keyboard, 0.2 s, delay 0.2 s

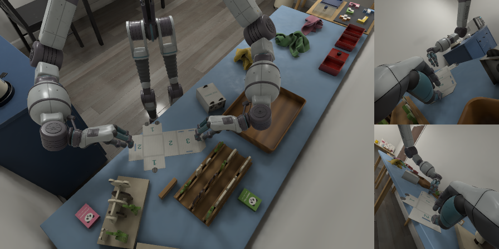R -250 772 424, 54 84 4, 84 -54 7, 13, tips 21 41 153, 30 74 155, 6 75 155. L 67 798 476, -55 83 -8, 82 56 12, 15, tips 21 -40 154, 30 -75 154, 6 -75 154. Base. Camera 1631, 0 83 56, 100 0 0

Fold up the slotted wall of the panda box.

L> d1 r15 x1 thumb 0 -6 -1
